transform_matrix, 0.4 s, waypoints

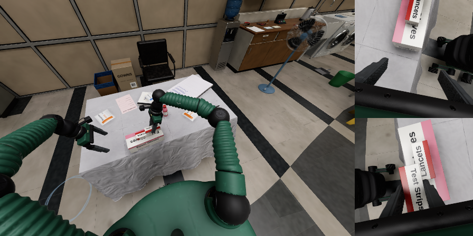R 567 -16 187, -4 31 -95, 100 8 -1, 40. L 548 261 216, 3 -36 -93, -100 -8 0, 110. Base. Camera 105 -25 848, 58 -21 -79, -34 -94 0
right matrix: -0.073 0.997 -0.035 0.567 0.948 0.080 0.307 -0.016 0.309 -0.011 -0.951 0.187; gripper: 0.040
left matrix: 0.078 -0.996 0.032 0.548 -0.929 -0.084 -0.362 0.261 0.363 -0.001 -0.932 0.216; gripper: 0.110
base: 0.000 0.000 0.000

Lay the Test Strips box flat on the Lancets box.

right matrix: -0.073 0.997 -0.025 0.595 0.948 0.077 0.310 0.047 0.311 -0.001 -0.951 0.159; gripper: 0.031
left matrix: 0.077 -0.997 0.031 0.548 -0.929 -0.083 -0.361 0.261 0.363 -0.001 -0.932 0.216
